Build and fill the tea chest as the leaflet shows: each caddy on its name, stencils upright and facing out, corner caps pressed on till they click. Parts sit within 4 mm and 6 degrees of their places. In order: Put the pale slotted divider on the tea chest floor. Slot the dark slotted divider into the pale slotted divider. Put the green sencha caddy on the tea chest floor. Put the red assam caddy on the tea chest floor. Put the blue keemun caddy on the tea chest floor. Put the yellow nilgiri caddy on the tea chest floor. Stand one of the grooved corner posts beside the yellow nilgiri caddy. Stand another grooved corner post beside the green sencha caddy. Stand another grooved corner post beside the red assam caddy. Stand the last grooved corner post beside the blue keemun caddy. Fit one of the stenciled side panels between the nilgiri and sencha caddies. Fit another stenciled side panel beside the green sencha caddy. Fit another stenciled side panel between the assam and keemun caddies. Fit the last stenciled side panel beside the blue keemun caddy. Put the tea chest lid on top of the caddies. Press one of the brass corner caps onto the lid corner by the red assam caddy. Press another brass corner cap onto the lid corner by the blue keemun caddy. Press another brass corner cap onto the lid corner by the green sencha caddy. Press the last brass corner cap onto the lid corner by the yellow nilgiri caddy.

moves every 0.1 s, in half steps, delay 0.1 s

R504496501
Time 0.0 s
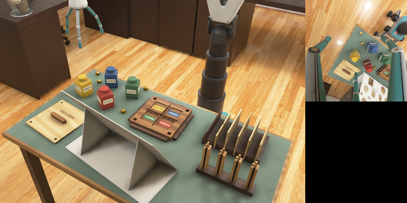C539 R417658575500600500588500453175t500404700i583548700m417548700e452598657

B504502501
B513509503
R503498497 B525518506
B536526509
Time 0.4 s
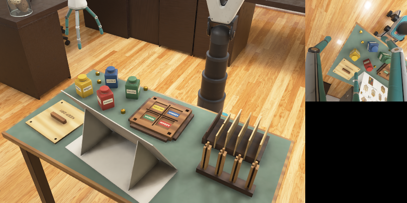C539 R417659571500600500589499454175t500404700i583548700m417548700e452598654

B545532512
B549534513
B549534512
B545530511
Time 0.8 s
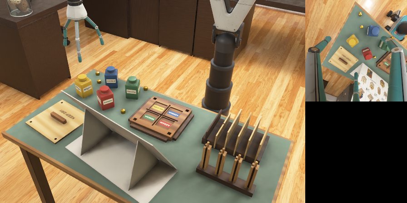C539 R423658541500600500590500457175t500404700i583548700m417548700e453598628

B538525510
B527517508
B513508504
hold
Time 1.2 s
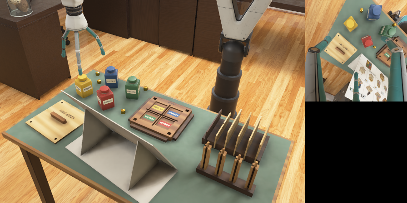C539 R426658519500600501591500459175t500404700i583548700m417548700e455598605

hold
hold
hold
hold
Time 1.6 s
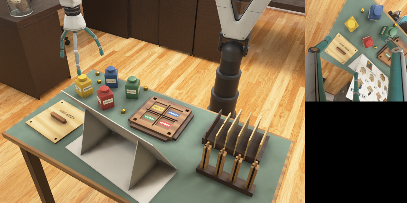C539 R425659521501600500591500459175t500404700i583548700m417548700e455597604

hold
hold
hold
hold
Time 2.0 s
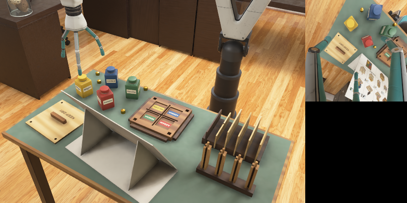C539 R426658520500600500591500459175t500404700i583548700m417548700e455598604

hold
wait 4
R504496501
R506494502
hold
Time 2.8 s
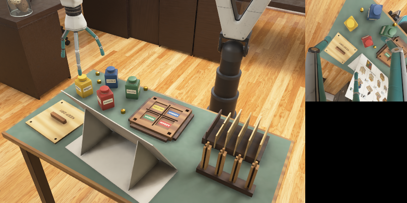C539 R426658520500600500591500459175t500404700i583548700m417548700e455598604

hold
hold
R513480498t500502500i498499500m502499500
R528464491t500508500i493496500m507496500
R562458478t500512500i490494500m510494500
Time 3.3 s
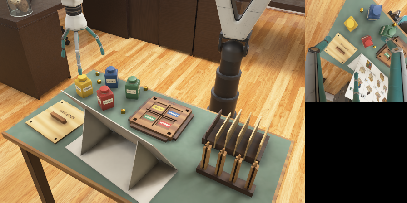C539 R426658521500600500591500459175t500404700i583548700m417548700e455597604

R595464465500502500500t500511500i490495500m510495500
R626480453t500511500i491495500m509495500
R641496445500502500500t500511500i491495500m509495500e494540457
R650510443500504500500t500511500i491494500m509494500e494534450
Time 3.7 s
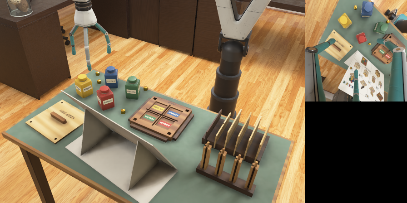C539 R439652516500600500591500459148t500419700i570540700m430540700e454601600

R650516443t500511500i491494500m509494500e493526446
R651522446501504498500t500511500i491494500m509494500e493524438
R649526445501504498500t500511500i490495500m510495500e494522427
R649528445t500511500i490495500m510495500e496520420
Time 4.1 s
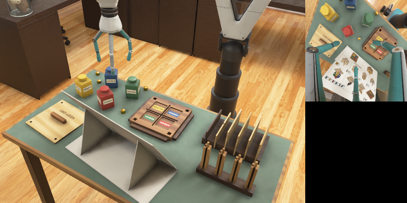C539 R464655506499600500590501457119t500435700i558533700m442533700e453607590

R649528445499504498500t500511500i490495500m510495500e498514414
R649528445499504498500t500511500i490494500m510494500e503512403
R649528445t500512500i490494500m510494500e508514394
R649528445500504500500t500512500i490494500m510494500e515514382
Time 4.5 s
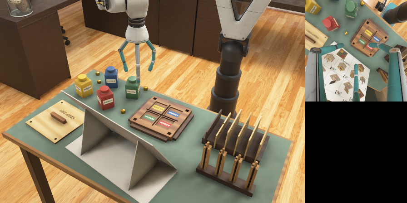C539 R488660497500600500589501455090t500449700i545526700m455526700e453611574

R649528445500504500500t500512500i490494500m510494500e523516378
R649528445500504500500t500512500i490494500m510494500e530508373
R649528445499504498500t500513500i489494500m511494500e543514373
R649528447498504499500t500513500i489494500m511494500
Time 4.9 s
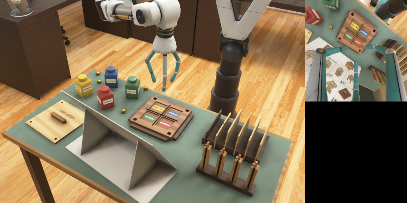C539 R513665487499600501588501453060t500466700i532519700m468519700e457614551

R649528447498504499500t500511500i489494500m511494500
R649528447498504499500t500506500i495497500m505497500
R649528445t500503500i495497500m505497500e598560385
R647534445t500504499i495497499m505497499e624602401
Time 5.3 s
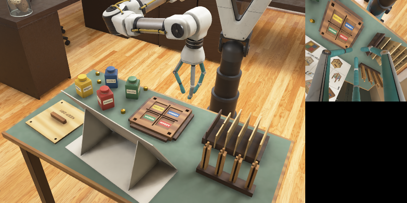C539 R537670478499600500587501451031t500480700i520512700m480512700e468618528

R644538448501504498500t500508498i490494497m510494497e644626421
R627548456t500499500i499499500m501499500e632612447
R606556464e604580465
R569558476e562550487
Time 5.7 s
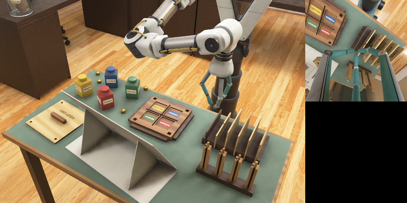C539 R561677469500600501586500449016t500486699i512507698m488507698e491636512

R539552488
R516534496
hold
hold
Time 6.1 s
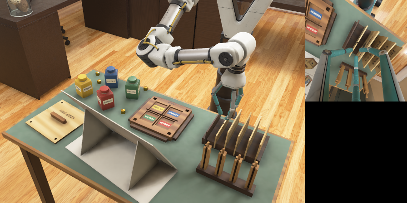C539 R570686466500600501586501449024t500481700i516509700m484509700e499643511

hold
hold
R500524500
R498552499
R498580499
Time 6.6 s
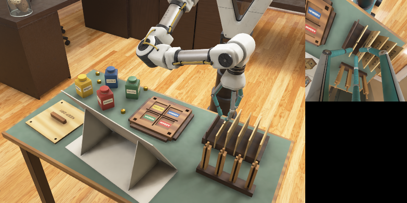C539 R570687466500600500586500449024t500481700i516509700m484509700e499643511

R498592499t500503500i497499500m503499500
R500582500t500505500i496498500m504498500
R501564502t500505500i495497500m505497500
R504536501t500505500i496497500m504497500
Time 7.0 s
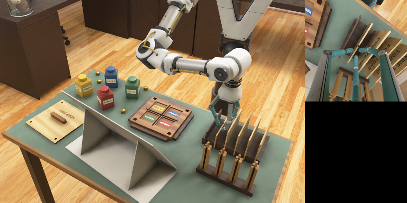C539 R569701465500600501586500449019t500484700i514508700m486508700e499648516

Rt500505500i496497500m504497500
R502502501t500505500i495497500m505497500
Rt500501500i495498500m505498500
Ri495497500m501500500
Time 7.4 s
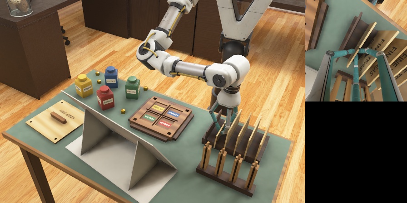C539 R569706465500600500586500449007t500489700i509505700m491505700e499650517

Ri495496499
Rt500509497i492494496m509494496
Rt500517494i484490491m518489491
Rt500521491i477486487m525485487
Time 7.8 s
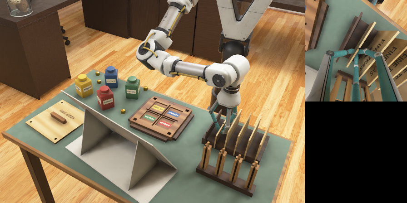C539 R569706465500600500586500449003t500489700i504503700m494504699e499650518

Rt500520492m523486488
R504486501i478486488
R504464501
R501430502
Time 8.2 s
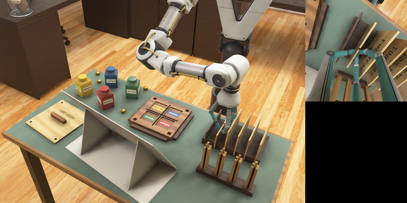C539 R569706466500600501586500449000t500491699i503504699m496504699e499650517

R494396505498498501500
R480382513499488502500e466438474
R461386526500476500500e435406481
R434410541502454501500e398378502
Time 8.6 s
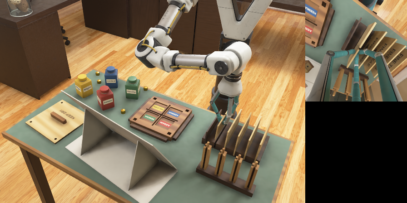C539 R568692466500600499587500450000t500491699i503504699m496504699e497644514

R406440558502428501500e378382540
R389472568502404501500e375410578
R383498574502390501500
R383516574502382501500
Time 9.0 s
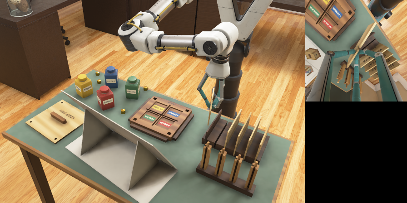C539 R554680474500600499599500484000t500491699i503504699m496504699e479626518

R383526574502378501500
R381534574502380501500
R379538573502386501500
R389542568502404501500
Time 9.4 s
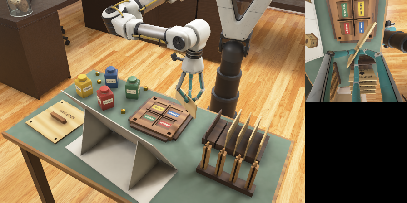C539 R534684486500600499587500550000t500491699i503504699m496504699e463619539

R409546557501430502500
R439548539499456502500
R469550522
R489540509
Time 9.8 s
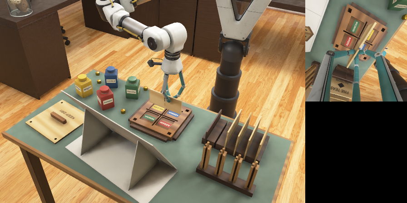C539 R517691496500600500555500583000t500491699i503504699m496504699e456615559

hold
hold
R502500501500498500500
hold
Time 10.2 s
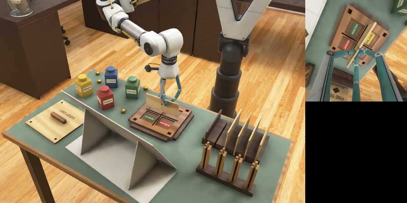C539 R515697497500600500552500585000t500491699i503504699m496504699e456616562

hold
hold
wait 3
R502512499501500502500
R502526499
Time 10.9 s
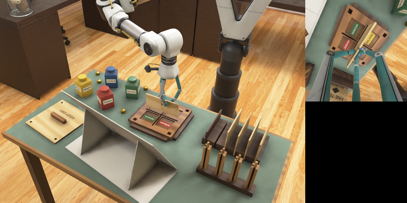C539 R515697497500600500551500586000t500491699i503504699m496504699e455616562

R502532499
R502528499502500501500
R504522501
R504518501
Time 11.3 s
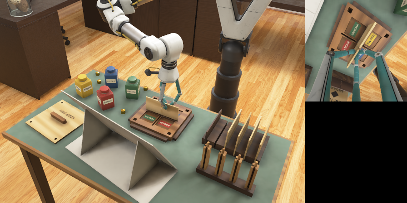C539 R515702497499600501551500586000t500491699i503504699m496504699e456618561

R504512501
hold
hold
hold
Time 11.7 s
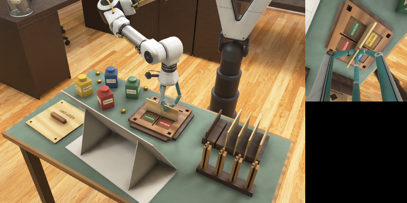C539 R515704497499600501551499586000t500492699i503504699m496504699e457620561

Rt500510497i489493495m511493495
Rt500499500i500500501m500500501
Ri501500500m499500500
Rt500499500i501500500m499500500
Rt500499500i501501499m499501499
Rt500498499i502501499m498501499
Rt500493500i509504500m494503500
Rm493502500
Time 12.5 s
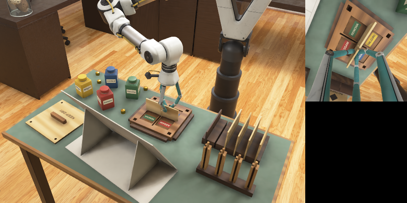C539 R515704497499600501551499586006t500488699i506506699m493506699e457620561

Rt500497501i506502501m495502501
Rt500501500
R502486501t500499500i502501500m497502501
R502466501m497501500
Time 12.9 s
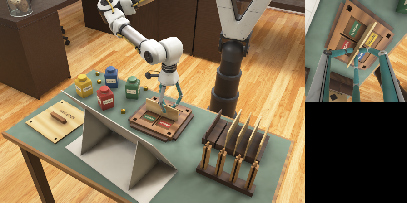C539 R515704497499600501551499586020t500483699i514509700m487508699e457620561

R511448499500496500500
R526438497500488500500i501500500
R555442489500466500500
R589448480500438500500
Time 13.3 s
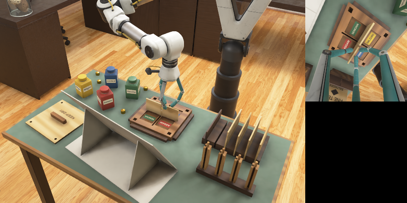C539 R516698497499600501550499587024t500481699i516510700m484509699e456618560

R614460475500410500500
R623472471500392500500
R622482473500384500500
R620488474500380500500
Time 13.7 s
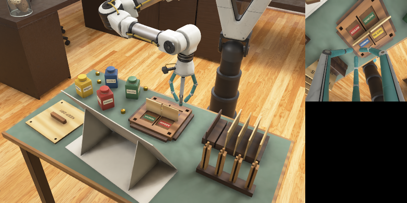C539 R532691493499600501508500600025t500481699i516509700m484509699e461619544

R620494474501380498500
R625498472501382498500
R620510472501394498500
R607522475499416498500
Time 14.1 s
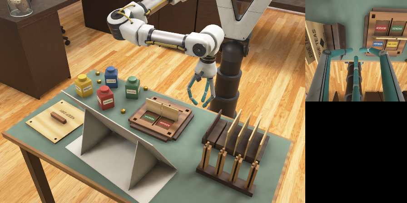C539 R552690488499600500442499582025t500481699i516509700m484509699e472621524

R580534483498444499500
R548540493498470499500
R523534498
R508522500
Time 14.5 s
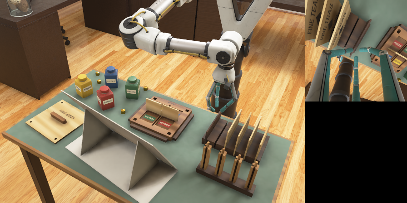C539 R567694485499600500415499553025t500481699i516509700m484509699e483623512

hold
hold
R502498501500500500500
hold
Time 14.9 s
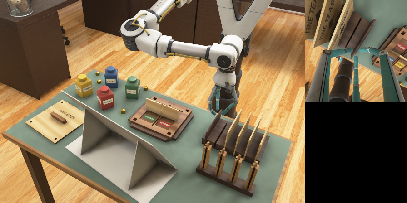C539 R567697484500600500414500551025t500481699i516509700m484509699e484625512

R502502501
R501518502
R499536502t500502500i497498500m502499500
R499544502t500505500i495497500m504498500
R501540502500502500500m504498500
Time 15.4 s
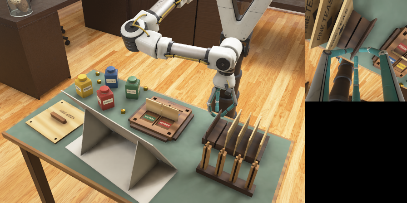C539 R567701484500600500414500551022t500483699i515508700m485509699e484626513

R502526501t500505500i495497500m504498500
R504512501t500505500i495497500m504498500
Ri495497500m504498500
Rt500505500i495497500m504497500
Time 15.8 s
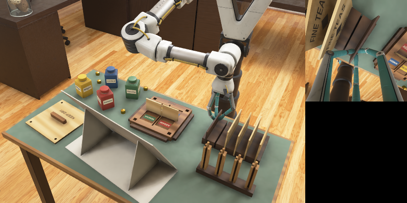C539 R567705485500600500415500552009t500489699i509505700m490506699e484629514

Rt500499500i500500499m504497500
Rt500499500i501500499m504497500
Rm505497500
Rt500502499i499498500m502499499
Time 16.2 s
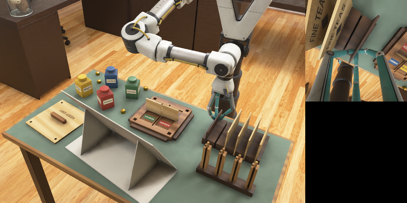C539 R567706485500600500415500552006t500488700i508505699m494504700e484629514

Rt500510497i490494496m509494495
Rt500516494i481489492m517489491
R502486501t500520492i477486489m522486488
R502462501i478487489
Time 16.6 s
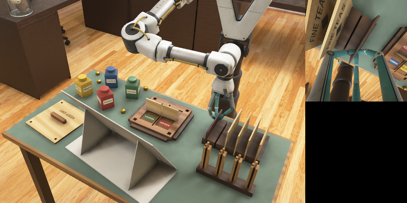C539 R567706485500600500415500552001t500491699i505504699m496504699e484629514

R497438503
R488422507e478454498
R461416518
R428414533
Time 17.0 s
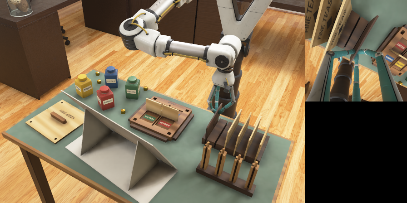C539 R566696485500600500415500552000t500491699i504504698m496504699e483625514

R397416547
R375424558
R368432562
R365438563
